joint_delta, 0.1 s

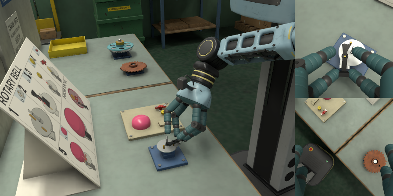R joints -10 95 40 141 -71 79 -72, 358 -218 336, 34 27 -90, 62 -79 0, 112, tips 19 -66 131, 19 66 131, -19 66 131, -19 -66 131. L joints 75 48 -106 113 -153 76 16, 517 216 69, 60 24 -76, 38 -93 1, 22, tips 19 19 131, 19 -19 131, -19 -13 130, -19 14 130. Torso joints 724. Base. Camera 782 702 480, -31 -82 -48, -92 39 -6

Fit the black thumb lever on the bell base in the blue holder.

L506502504506508506495499t500500500i500500500m500511496r500489496 B500500500
